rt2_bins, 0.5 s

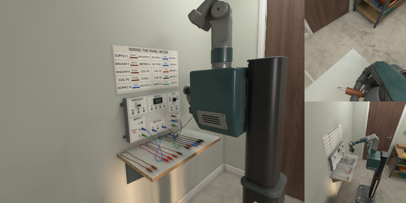R 453 -393 170, 49 -14 -86, -84 -33 -42, 1, tips 18 35 106, 19 56 108, 7 46 62, -11 44 56, -22 42 51. Base. Camera -235 580 474, 76 -63 -15, -64 -76 -6

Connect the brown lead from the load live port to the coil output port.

0 170 133 141 111 125 232 255 128 128 128 128 128 128 128 128 128 128 128 128 128 128 128 128 128 128
